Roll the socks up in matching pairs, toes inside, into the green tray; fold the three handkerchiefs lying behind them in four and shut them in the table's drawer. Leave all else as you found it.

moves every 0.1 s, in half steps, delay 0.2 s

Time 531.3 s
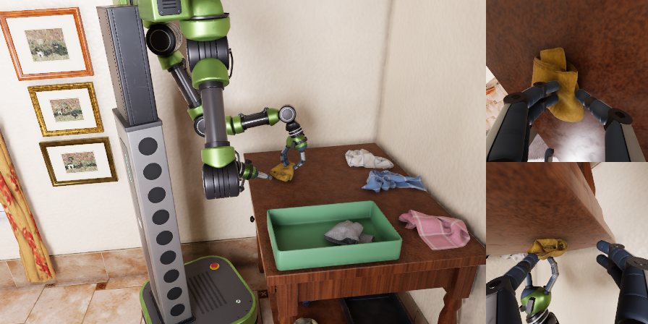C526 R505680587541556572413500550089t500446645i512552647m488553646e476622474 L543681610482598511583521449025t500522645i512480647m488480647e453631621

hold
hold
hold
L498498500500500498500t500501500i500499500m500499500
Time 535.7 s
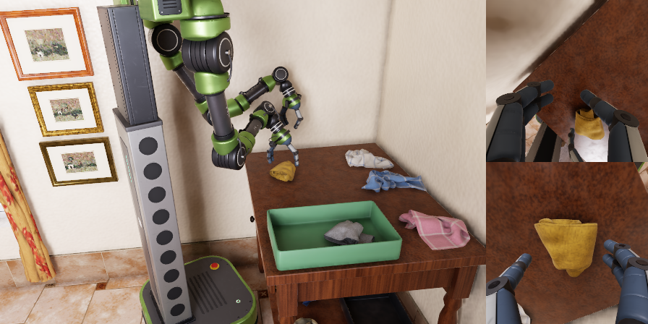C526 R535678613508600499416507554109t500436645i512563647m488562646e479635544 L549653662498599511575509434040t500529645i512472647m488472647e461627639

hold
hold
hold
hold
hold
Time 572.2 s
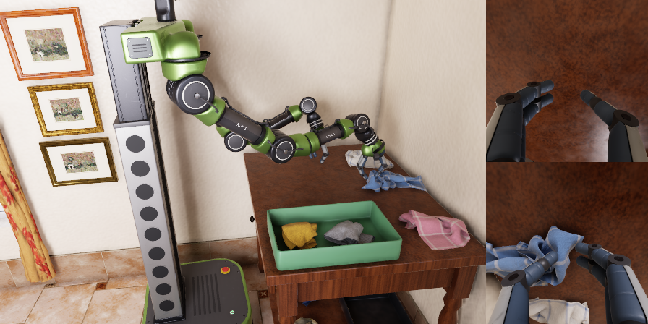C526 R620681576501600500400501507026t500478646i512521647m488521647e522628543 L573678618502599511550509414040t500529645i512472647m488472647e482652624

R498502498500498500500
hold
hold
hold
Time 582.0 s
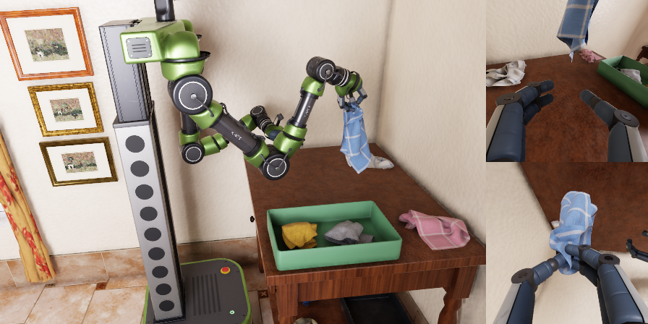C526 R593604568535582546406534510000t500495641i512505644m488505643e516638531 L550654605583532455452499412040t500529645i512472647m488472647e433662621

hold
R498498500
hold
hold
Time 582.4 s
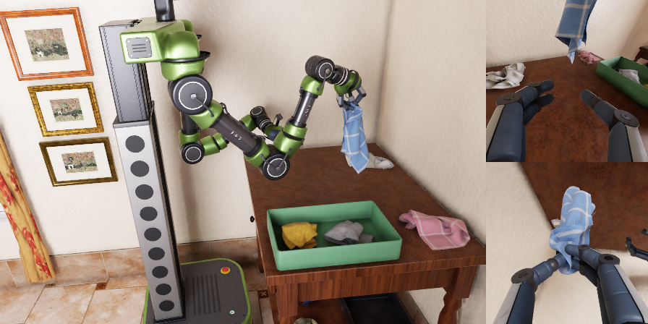C526 R593603567535581547406534510000t500495641i512505644m488505643e516638531 L549653605583531454451500413040t500529645i512472647m488472647e433662621

hold
hold
R498498498
hold
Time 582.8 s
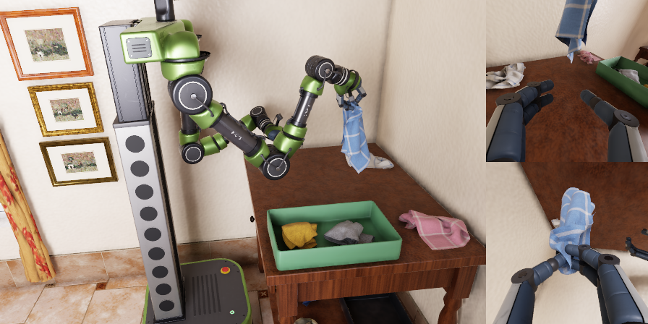C526 R593603568535581547406534510000t500495641i512505644m488505643e516638531 L549653605583531454451500413040t500529645i512472647m488472647e433662621

hold
hold
hold
hold
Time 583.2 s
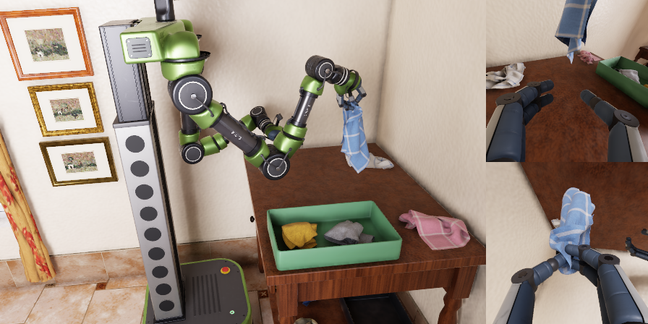C526 R593603567535581547406534510000t500495641i512505644m488505643e516638531 L549653605583531454451500413040t500529645i512472647m488472647e433662621

hold
R496498503500502500500 L500496500500498498500t500496500i500504500m500504500
R495498505500506500500 L502496500499496496500t500492498i500506498m500506498
R494498509500508500500 L504494499499494494500t500497500i500503500m500503500
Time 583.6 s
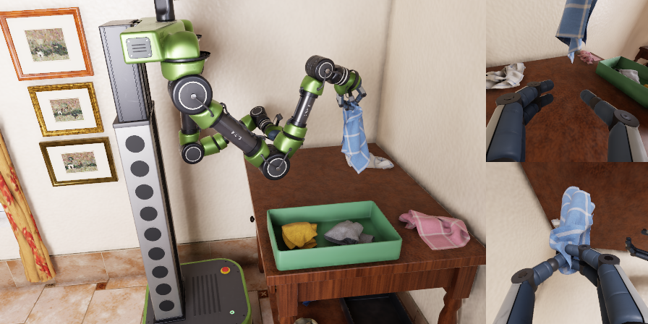C526 R593603567535581547406534510000t500495641i512505644m488505643e516638531 L549653605583531454451500413040t500529645i512472647m488472647e433662621

R495498513500510500500 L506492499499492494500t500492498i500507498m500507498
R493498518500512500500 L508490498498490492500t500484494i500513496m500513496
R492498520500516498500 L510490498498488490500t500502501i500499501m500499501
R490496522500518498500 L512490498498486488500i500495502m500495502
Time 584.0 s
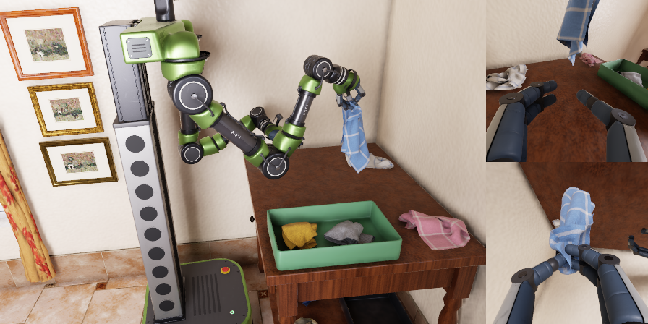C526 R592603569536581545407534514000t500495641i512505644m488505643e515638533 L550653605585528456454500411026t500522644i512478646m488479646e432662620

R491496524500520498500 L512488498498486488500t500510504
R491498524500520500500 L513486495500484488500
R491498526500520500500 L513486495500484488500
R491498526500520500500 L514486497498484488500
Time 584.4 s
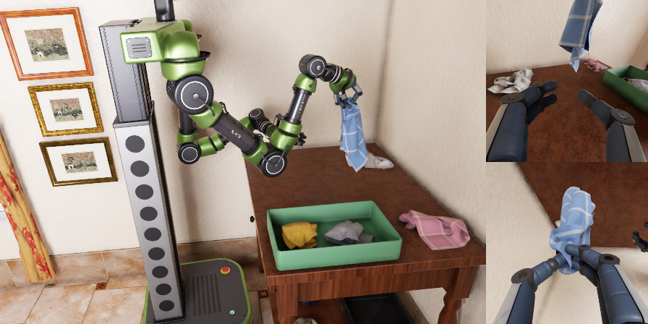C526 R591602572541581541409535522000t500495641i512505644m488505643e514638537 L552651605590523462461502408030t500524645i512477647m488477647e429662620

R491498526500520500500 L512488498497484486500
R491498526500520500500 L514486497497484486500
R491498526500520500500 L514486497497484486500
R491496524500520500500 L514486497498484488500
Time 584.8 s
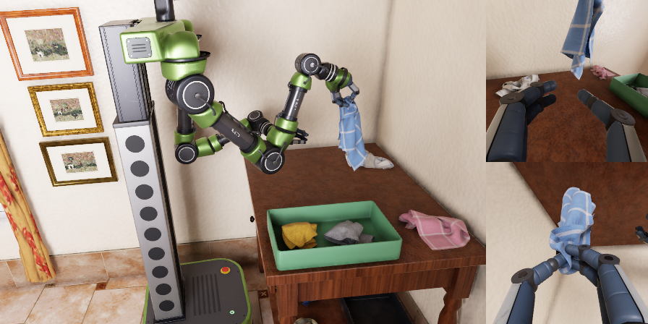C526 R591602576545581537412534532000t500495641i512505644m488505643e512638542 L555649604594517470469503405031t500525646i512476647m488476647e427661620

R491496524500520500500 L514488497498484488500
R491496524500520500500 L514488497498484488500
R491498524500520500500 L514488497497484486500
R491498526500518500500 L514486497497484486500
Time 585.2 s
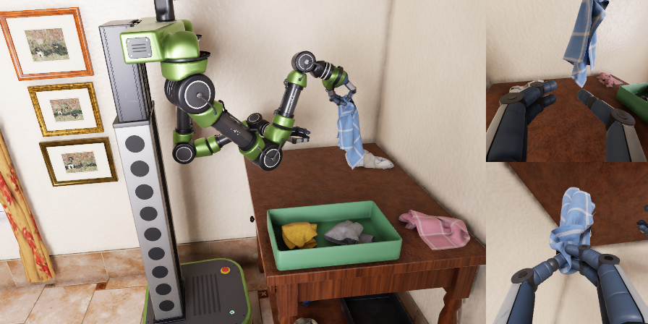C526 R590602580549581532416534541000t500495641i512505644m488505643e510637547 L558647604597510478478503403031t500525646i512476647m488476647e425661620

R491498526500520500500 L514486497497484486500
R491498526500520500500 L514486497498484488500
R491498524500520500500 L514486497498484488500
R491498524500520500500 L514486497498484488500
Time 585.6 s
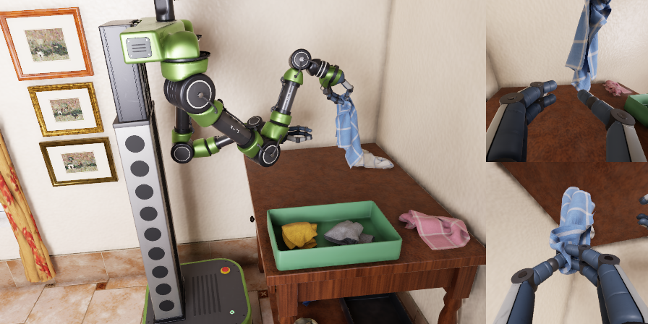C526 R589602584552581527420534550000t500495641i512505644m488505643e509636551 L560645604599503486486503401031t500525646i512476647m488476647e423661621

R491496524500520500500 L514488497498484488500
R491498524500520500500 L513488495498484488500
R491496526500520500500 L513488495498482488500
R491498524500518500500 L513486495498484488500
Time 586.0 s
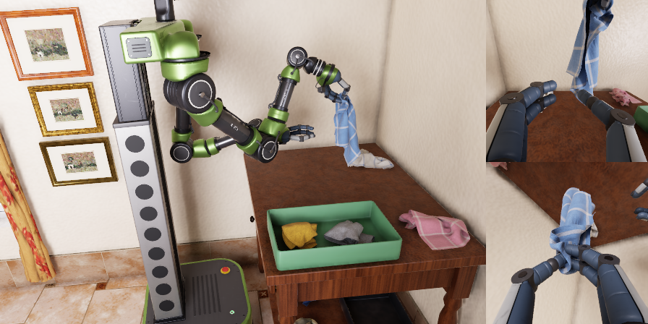C526 R588602588554582521426534558000t500495641i512506644m488505643e507634556 L563643604600497495495502400031t500525646i512476647m488476647e423661622

R491496524500518498500 L512488498500484488500
R492498520500516498500 L512488498500486488500
R493498518500514500500 L509490496498488490500
R495498513500512500500 L507492496498490492500
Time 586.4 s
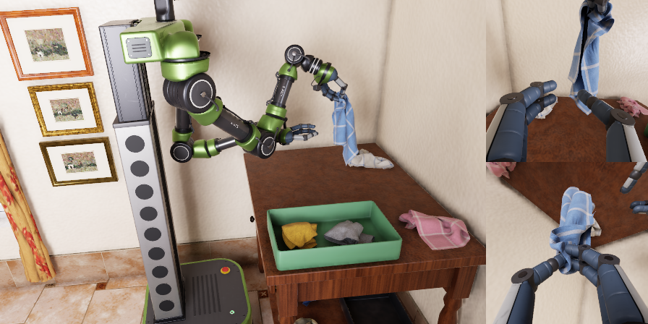C526 R587602592556581515432534565000t500495641i512506644m488505643e506632560 L565641604599491504504501400031t500525646i512476647m488476647e423661623

R496498509500510500500 L505492497
R497498507 L504494497499496496500
L502496498
hold
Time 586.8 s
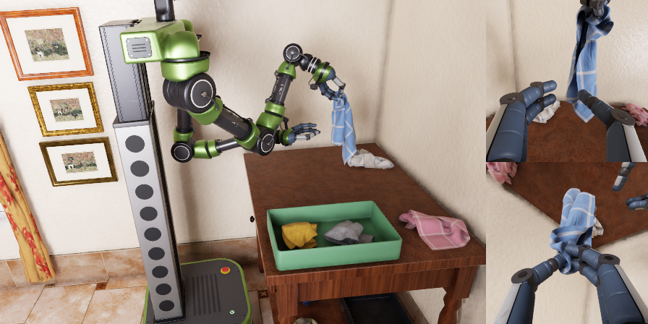C526 R586602595557581511437535569000t500495641i512506644m488505643e505630563 L566640604599487509509500400031t500525646i512476647m488476647e424661624

R498498498
hold
hold
hold
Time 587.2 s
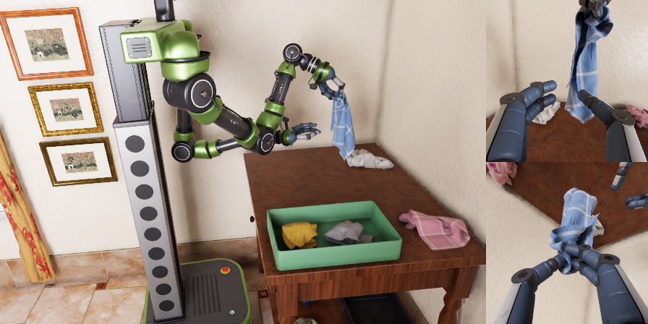C526 R586602595557581511437535570000t500495641i512506644m488505643e505630564 L567640604599486510510500400031t500525646i512476647m488476647e425661624

hold
hold
hold
hold
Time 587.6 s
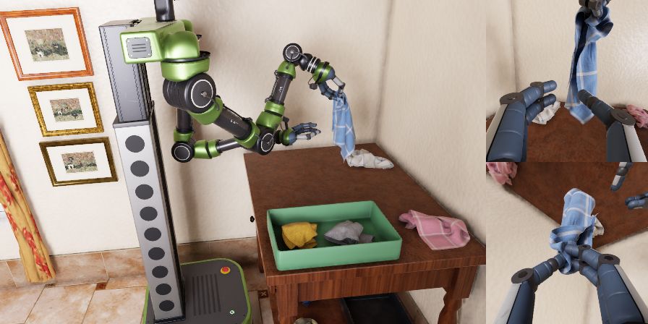C526 R586602595557581511437535570000t500495641i512506644m488505643e505630564 L567640604599486510510500400031t500525646i512476647m488476647e425661624

hold
hold
hold
hold
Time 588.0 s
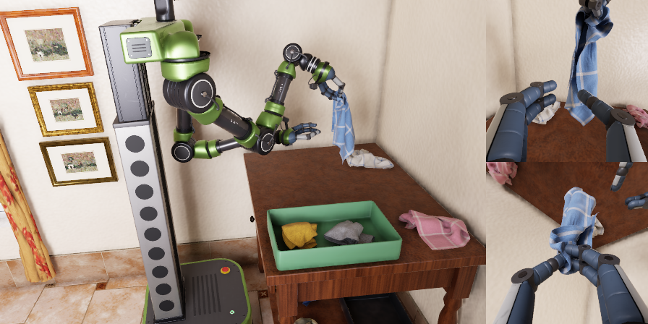C526 R586602595557581511437535570000t500495641i512506644m488505643e505630564 L567640604599486510510500400031t500525646i512476647m488476647e425661624

hold
hold
hold
hold
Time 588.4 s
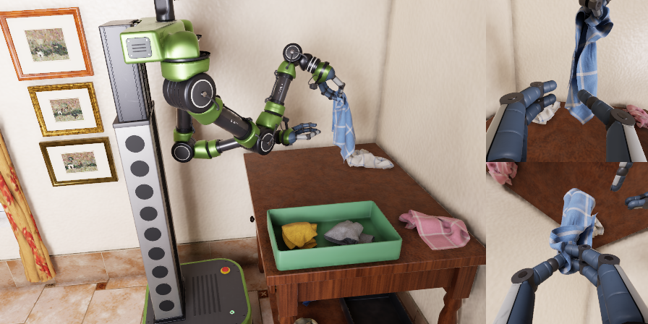C526 R586602595557581511437535570000t500495641i512506644m488505643e505630564 L567640604599486510510500400031t500525646i512476647m488476647e425661624

hold
hold
hold
hold
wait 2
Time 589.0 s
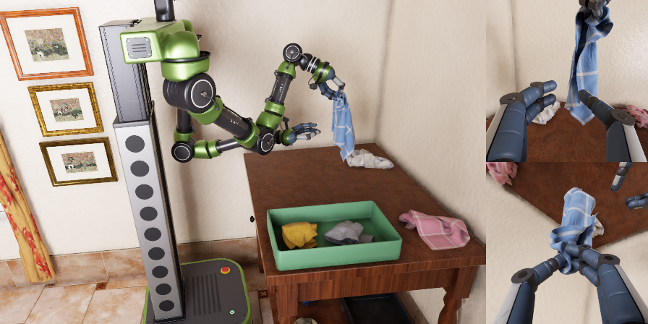C526 R586602595557581511437535570000t500495641i512506644m488505643e505630564 L567640604599486510510500400031t500525646i512476647m488476647e425661624

L502498502t500499500i500501500m500501500
L507498503500504500500
L516498507500506500500
L520498508500508500500
L527496511500510500500
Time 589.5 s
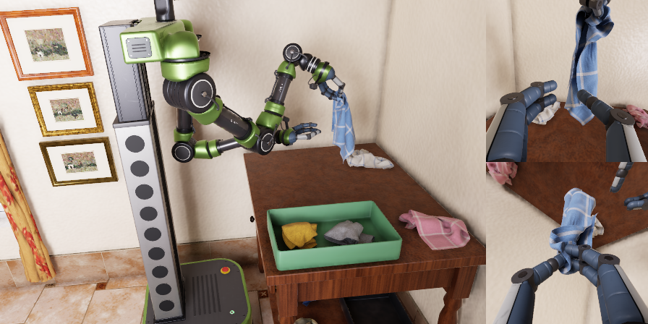C526 R586602595557581511437535570000t500495641i512506644m488505643e505630564 L567640604599486509509500400030t500524646i512477647m488477647e425661624

L529496510502512500500
L531496512500512500500
L531496512500512500500
L531496510500512500500
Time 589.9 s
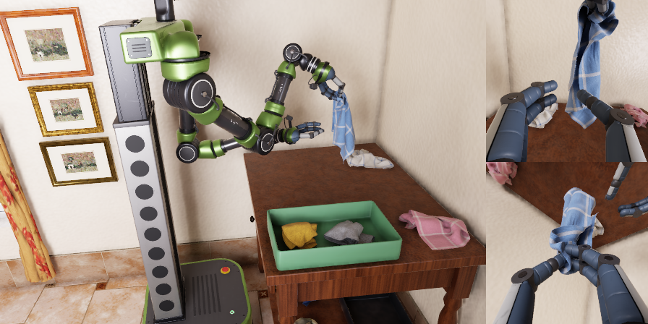C526 R586602595557581511437535570000t500495641i512506644m488505643e505630564 L572639606599486503503500400030t500524646i512477647m488477647e430662623

L533496510500512500500
L532496508500512500500
L532496508500512500500
L532496508500510500500
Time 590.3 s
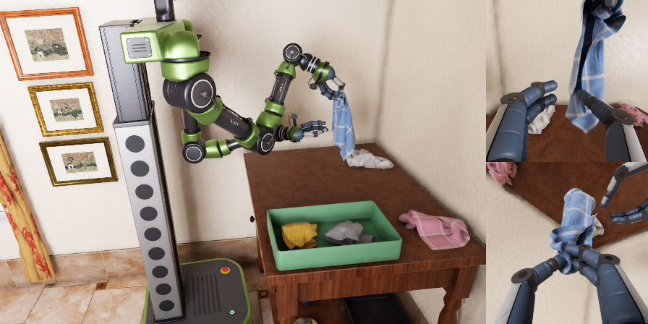C526 R586602595557581511437535570000t500495641i512506644m488505643e505630564 L577639608599486497497500400029t500524646i512477647m488477647e436662623

L532496506500508500500
L534496505
L533496501
L533496501
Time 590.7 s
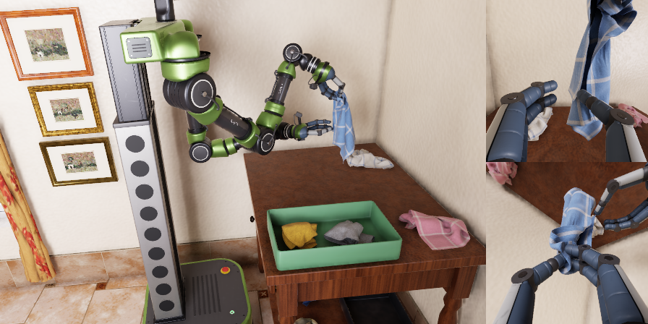C526 R586602595557581511437535570000t500495641i512506644m488505643e505630564 L582639609599486492492500400029t500524646i512477647m488477647e443662623

L529496500
L524496499
L518498500
L512498500
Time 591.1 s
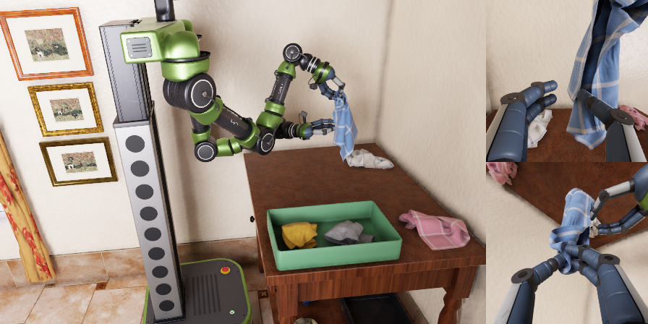C526 R586602595557581511437535570000t500495641i512506644m488505643e505630564 L587638609599486491491500400029t500524646i512477647m488477647e448662624

L506498499
hold
hold
hold
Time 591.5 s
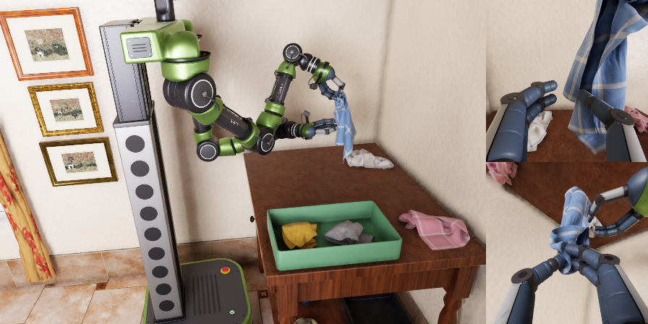C526 R586602595557581511437535570000t500495641i512506644m488505643e505630564 L589638610599486491491500400029t500524646i512477647m488477647e451661624

hold
hold
hold
hold
hold
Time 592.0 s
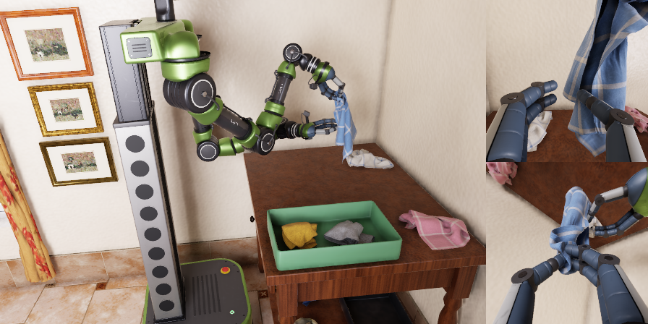C526 R586602595557581511437535570000t500495641i512506644m488505643e505630564 L589638610599486491491500400029t500524646i512477647m488477647e451661624

L489498498t500502500i500498500m500498500
L481500498502500500500
L473500495t500502500
L472502492
L477500486
L487502484
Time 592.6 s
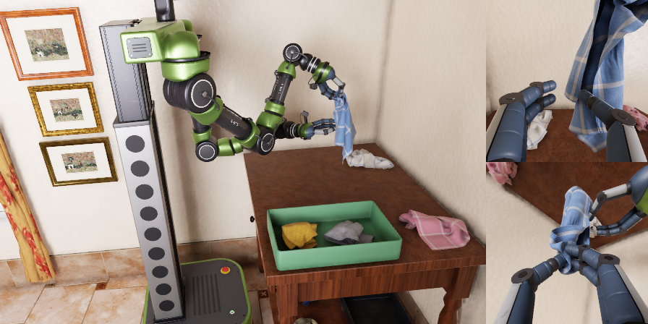C526 R586602595557581511437535570000t500495641i512506644m488505643e505630564 L588638609599486491491500400033t500526646i512476647m488476647e449662624

L499500486
L508500490
L515498495
L520498500
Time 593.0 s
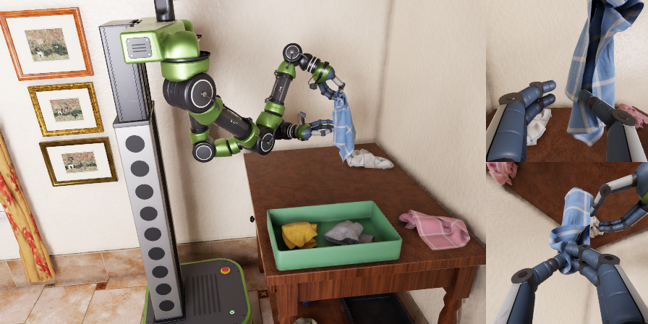C526 R586602595557581511437535570000t500495641i512506644m488505643e505630564 L585639608599486491491501400034t500526646i512475647m488475647e447662623

L521498502
L521498502
L517498503
L515498503
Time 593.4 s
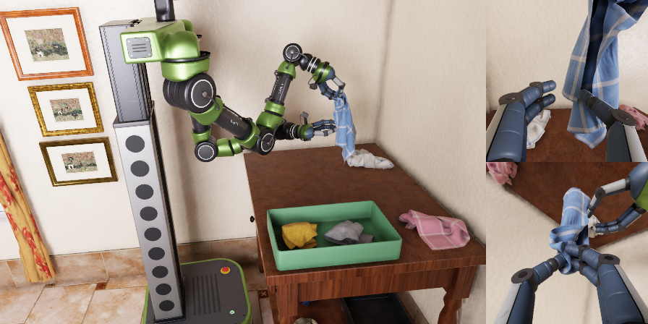C526 R586602595557581511437535570000t500495641i512506644m488505643e505630564 L588639607599486491491501400034t500526646i512475647m488475647e450662624

hold
hold
hold
hold
